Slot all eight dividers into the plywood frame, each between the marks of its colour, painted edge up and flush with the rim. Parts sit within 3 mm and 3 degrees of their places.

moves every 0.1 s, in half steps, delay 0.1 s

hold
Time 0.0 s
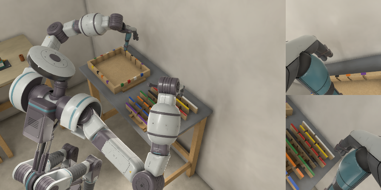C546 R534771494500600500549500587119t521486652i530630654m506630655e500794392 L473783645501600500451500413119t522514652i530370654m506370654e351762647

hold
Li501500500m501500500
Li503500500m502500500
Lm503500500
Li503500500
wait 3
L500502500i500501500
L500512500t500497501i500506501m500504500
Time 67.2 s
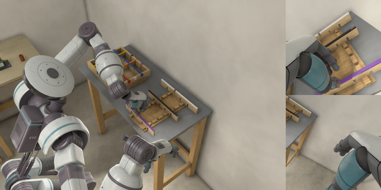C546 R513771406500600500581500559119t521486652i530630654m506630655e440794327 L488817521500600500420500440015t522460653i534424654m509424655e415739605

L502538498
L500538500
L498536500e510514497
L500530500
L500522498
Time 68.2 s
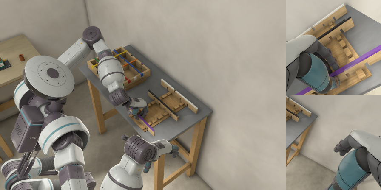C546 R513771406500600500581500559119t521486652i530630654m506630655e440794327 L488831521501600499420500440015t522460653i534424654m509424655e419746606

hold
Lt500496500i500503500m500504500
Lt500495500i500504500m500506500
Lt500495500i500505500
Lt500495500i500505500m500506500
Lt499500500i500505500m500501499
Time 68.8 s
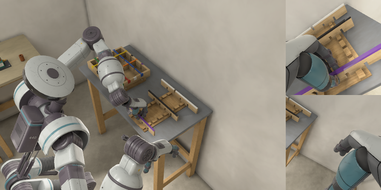C546 R513771406500600500581500559119t521486652i530630654m506630655e440794327 L488831520501600499420500440007t522456654i534428655m509429655e419746606

Lt500494498i499502499m499503498
Lt502482493i498506497m499508495
Lt503470488i497511495m499513494
L500490500t504469487i497514494m499515493
L500474500
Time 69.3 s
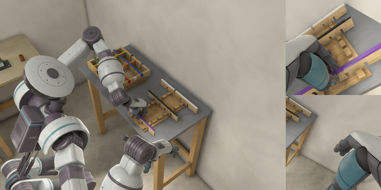C546 R513771406500600500581500559119t521486652i530630654m506630655e440794327 L488831521501600499420500440003t522453653i533430654m510430654e419746606

L500454500e486468498
L498434502
L493420523502510500500
L483422563500528500500
L474444597500542502500e373504596
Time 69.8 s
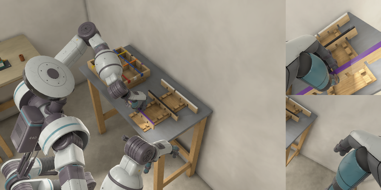C546 R513771405500600501581500559119t521486652i530630654m506630655e440794327 L488815523501600500417501445003t522453653i533430654m510431654e413739608

L467472616500548502500e356530604
L465490620500552500500e347550600
L466500622500554500500e342562590
L466502624500556500500e347566571
L468500624500554500500e358560553
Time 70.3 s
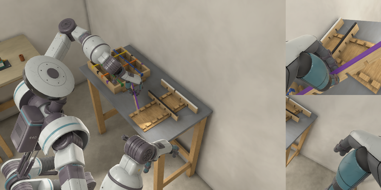C546 R513771406500600501581500559119t521486652i530630654m506630655e440794327 L479810554500600501401500488003t522453653i533430654m510431654e376748633

L468500622498552500500e376556537
L469500618500552500500
L468502614500550500500
L470500614500550500500
L471500616500550502500e451540507
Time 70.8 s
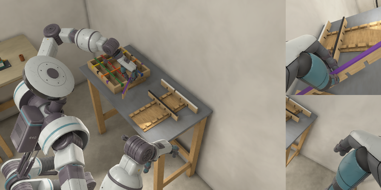C546 R513771406500600501581500559119t521486652i530630654m506630655e440794327 L471809586501600501406501535003t522453653i533430654m510431654e345763643

L469502618502552502500e466532505
L467504620502554502500e484534504
L469508608500550500500e494526503
L477516588500540502500
L484518559502528502500
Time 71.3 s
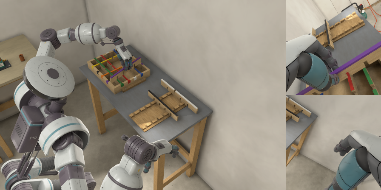C546 R513770406500600500581500559119t521486652i530630654m506630655e441794327 L463811616503600501432502573003t522453653i533430654m510431654e336773644

L491526534503516504500
L496518515502508502500
hold
hold
hold
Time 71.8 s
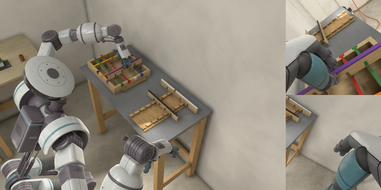C546 R513771406500600500581500559119t521486652i530630654m506630655e440794327 L461814623503600501440501580003t522453653i533430654m510431654e337776645

L500502500498500500500t502471488
L500508500495504497500
L498514502493504493500
L498514502
L498512500
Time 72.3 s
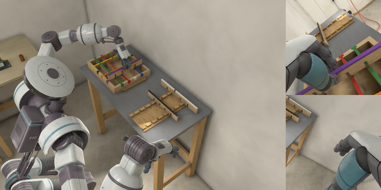C546 R513771406500600500581500559119t521486652i530630654m506630655e440794327 L461816623506600498442505581003t522453653i533430654m510431654e336778645

L500514498
L500512498
L498506498
L498504498
L500508498498502502500
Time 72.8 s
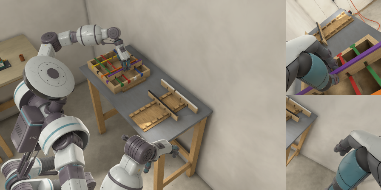C546 R513771406500600500581500559119t521486652i530630654m506630655e440794327 L461819623506600498442505581003t522453653i533430654m510431654e335779645

L502512500
L502518502499500504500
L500522502
L500524500
L500526500
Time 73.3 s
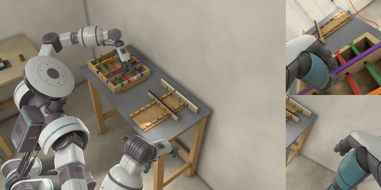C546 R513771406500600500581500559119t521486652i530630654m506630655e440794327 L461824623503600497442505581003t522453653i533430654m510431654e337781645

L500528500
L500526500
L498522500
L500514500
L500508500
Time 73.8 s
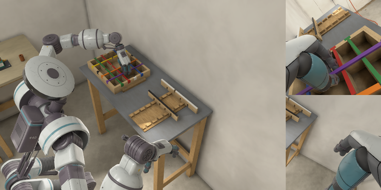C546 R513771406500600500581500559119t521486652i530630654m506630655e440794327 L461830623503600497442505581003t522453653i533430654m510431654e336784645

L500504498
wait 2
L500502500t502477491i499511496m498512494
L500500500t501491497i500504499m499505498
Lt500501500i499500500m501500500
Li499499500m501499500
L500500500
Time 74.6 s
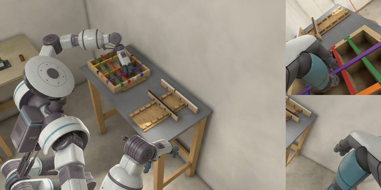C546 R513771406500600500581500559119t521486652i530630654m506630655e440794327 L461831623503600497442505581005t522455653i534429654m510430655e336784645

L500496500t500500499i500499500m500499500
L500482500t500502500i500497500m499497500
L502466500t500504499i500495499m499496499
L511446494500496500500t500503500i500497500
L524436484500488500500m500497500e516472500
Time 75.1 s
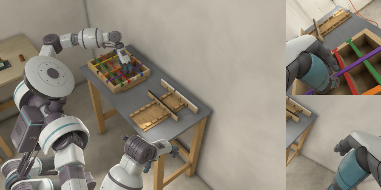C546 R513771406500600500581500559119t521486652i530630654m506630655e440794327 L461826623503600497442505581013t521458653i533425654m509426654e336783645

L556444465500472500500e534466499
L587464449500458502500e548462497
Re500500500 L606482438500450502500i501500500
L610496435500446500500
L607504434500446500500e577464489
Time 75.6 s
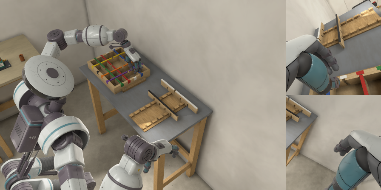C546 R512771406500600500581500559119t521486652i530630654m506630655e440794327 L481815611502600498418503558015t521460653i533424654m510424654e347774644

L608500436502448500500e586450483
Re500502500 L607500434502448500500
L607502434502446500500
L609498433502446498500
L608504436502446500500
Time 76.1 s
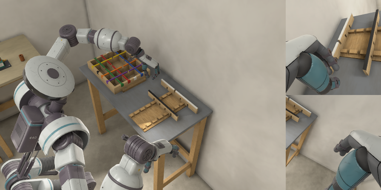C546 R513770406500600500581500559119t521486652i530630654m506630655e441794327 L509815594501600499401501512015t521460653i534424654m510424654e372762638

L610502437502448500500e622466439
L610502435502448498500e627464427
L609502433502446498500e627472416
L608500436502448500500e626480407
L595502443502454500500e610488409
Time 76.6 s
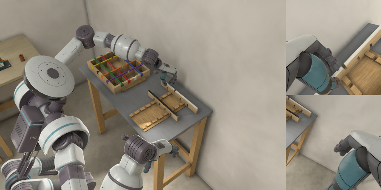C546 R513771406500600500581500559119t521486652i530630654m506630655e441794327 L537815577501600498406500465015t521460653i534424654m510424654e404753621

L578502454502462498500e589492418
L556502467502472498500e563494436
L537502478502480500500
L519500489
hold
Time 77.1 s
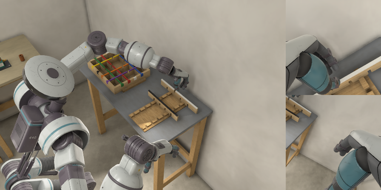C546 R513771406500600500581500559119t521486652i530630654m506630655e440794327 L554815567500600499420500441015t521460653i534424654m510424654e425751601

L500500502500500498500
hold
L498502500
L497512505
L494524511
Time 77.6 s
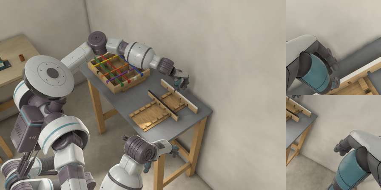C546 R513771406500600500581500559119t521486652i530630654m506630655e440794327 L554816567501600499420500440015t521460653i534424654m510424654e426752601

L488536518
L487540520e492514515
L492540511e497512509
L497534505
L500528500
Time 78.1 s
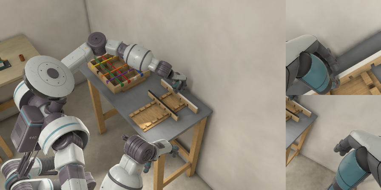C546 R512770406500600500581500559119t521486652i530630654m506630655e440794327 L551825571501600498420500440015t521460653i534424654m510424654e424755604

L500524500
L500518500
L500512500
hold
hold
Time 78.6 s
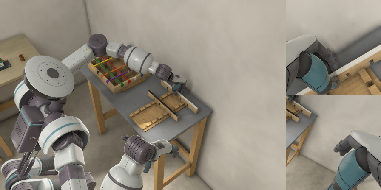C546 R513771406500600500581500559119t521486652i530630654m506630655e440794327 L551830571501600499420500440015t521460653i534424654m510424654e425758604

L500500498
hold
Li500501500m499502500
Lt500497500i500505500m499505500
hold
Lt500497500i500505500m500505500
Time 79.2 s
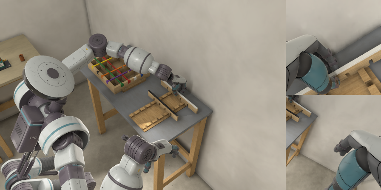C546 R513771406500600500581500559119t521486652i530630654m506630655e440794327 L551830571501600499420500440011t522458653i534427655m509427655e425758604

Lt500497500i500505500m500505500
Lt500500501i500505500m500505500
Lt500496499i499502499m500502499
Lt502484495i498507497m500506496
Lt503472489i497511495m499510494
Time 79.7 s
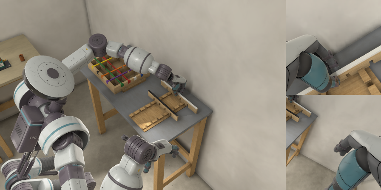C546 R513771406500600500581500559119t521486652i530630654m506630655e440794327 L551830571501600499420500440006t521457653i534431655m509431655e425758604

Lt504470487i497514494m499513493
L500496500t503471488i497515494m498514493
L500484500
L500466500
L498444500e493466495
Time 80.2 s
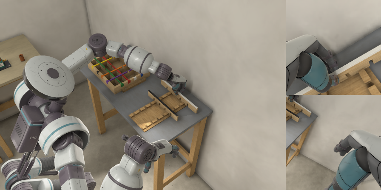C546 R513771406500600500581500559119t521486652i530630654m506630655e440794327 L551828571501600499420500440003t521455652i533431654m508431654e425758604

L493428505
L469420525
L440430545
L416452563e416468561
L403480571500500502500e405478567
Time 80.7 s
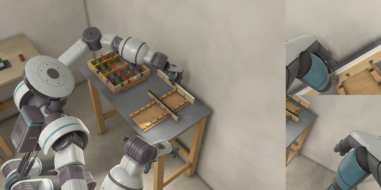C546 R513771406500600501581500559119t521486652i530630654m506630655e440794327 L543811577502600499420501440003t521455652i533431654m507431654e417749609

L400496575e401490567
L400500574e398496564
L400500574e394502560
L398502574e397508554
L398502576e392508548
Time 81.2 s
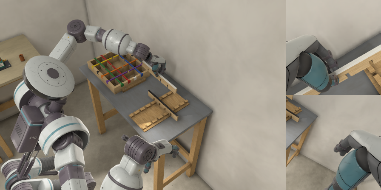C546 R513771406500600501581500559119t521486652i530630654m506630655e440794327 L517809597502600499420501440003t521455652i533431654m507431654e391746626

L400500575500500502500e389510543
L400500574e388512537
L400502574501500504500e389514531
L400500574e390516524
L400500574e388524521
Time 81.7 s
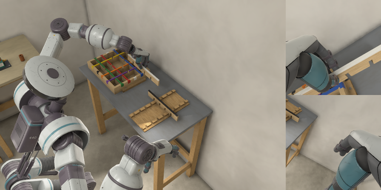C546 R513771406500600501581500559119t521486652i530630654m506630655e440794327 L490810617501600500420501440003t521455652i533431654m507431654e361749638

L401500571e388538519
L402500573e391556516
L402502573500498502500e392548508
L403504571e395538499
L416506561e408526493
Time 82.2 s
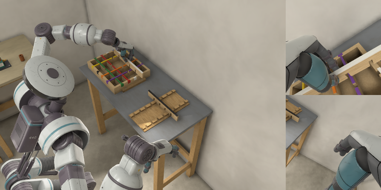C546 R513771406500600501581500559119t521486652i530630654m506630655e440794327 L463810637500600500420500440003t521455652i533431654m507431654e331760642

L432514548
L456520533502500502500
L477524520
L491516507
hold
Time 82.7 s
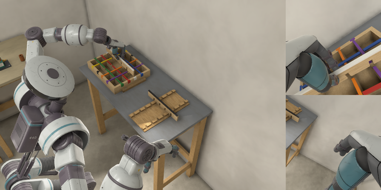C546 R513771406500600500581500559119t521486652i530630654m506630655e441794327 L450814647500600501420501440003t521455652i533431654m507431654e314767641

hold
L500498500
L500500500
L502504500501500496500
L504506497501502492500
L502508498501502494500
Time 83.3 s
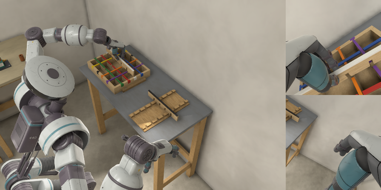C546 R513771406500600500581500559119t521486652i530630654m506630655e441794327 L450815647501600502420502440003t521455652i533431654m507431654e313767641

L500510498
L500514498
L500514500
L502510500
L502504498
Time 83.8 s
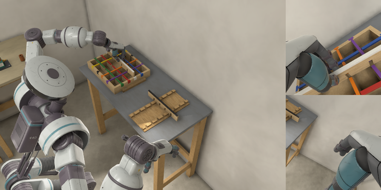C546 R513771406500600500581500559119t521486652i530630654m506630655e441794327 L451818646503600502420504441003t521455652i533431654m507431654e312769641

L502506498498500498500
L500510500
L500516500498500498500
L500518500498500498500
L500524498
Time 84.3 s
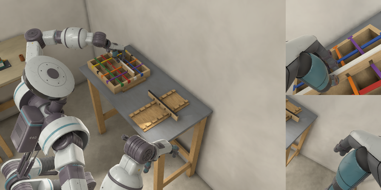C546 R512771406500600500581500559119t521486652i530630654m506630655e441794327 L451821646504600501420504440003t521455652i533431654m507431654e312770641

L502528498
L501530496
L502528498
L502524498
L500518498
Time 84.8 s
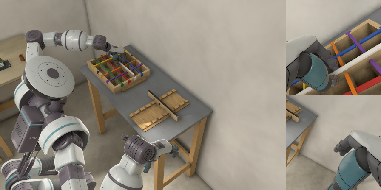C546 R513771406500600500581500559119t521486652i530630654m506630655e441794327 L450827647505600500420504440003t521455652i533431654m507431654e311773641

L500514498
hold
L500502500
L500502500
hold
hold
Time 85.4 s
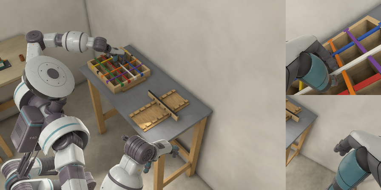C546 R513771406500600500581500559119t521486652i530630654m506630655e441794327 L451830646505600500420504440003t521455652i534431655m507431654e311774641

L500500500t502485495i499508497m500507497
Lt499500500i500501500m500501500
L500498500t500501500i500499500m500499500
hold
L500498500t500500499i500499499m500499499
L500494500t500500499i500499500
L500482500t500503500i500496500m499496500
L502466498t500504500
L508448489t500503500m500497500
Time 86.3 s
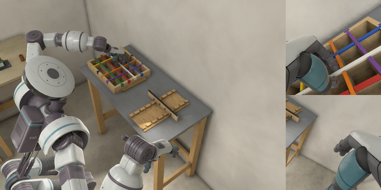C546 R513771406500600500581500559119t521486652i530630654m506630655e441794327 L451828646505600500420504440009t521458652i534428655m507428654e311774641

L519440475t500501500i500498500m501498500e518470501
L543450447t501499501m502499500
L563466420
L577486404500500502500t501500501m501499500e598468510
L578498401e606464505
